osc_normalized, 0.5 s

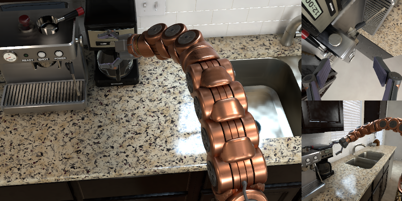R 357 -666 316, 79 -39 -48, 0 77 -63, 80. Camera 275 190 1139, -5 -62 -78, -100 8 0

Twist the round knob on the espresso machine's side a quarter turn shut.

done
